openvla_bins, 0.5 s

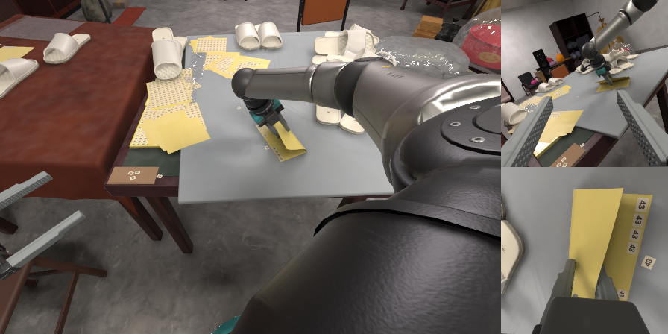R 98 -110 728, 47 36 81, -78 60 19, 22. L -307 51 376, 66 -60 46, 72 67 -16, 80. Camera 532, 0 -62 -79

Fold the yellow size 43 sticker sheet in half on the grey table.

120 130 125 101 83 163 154 128 128 128 128 128 128 255
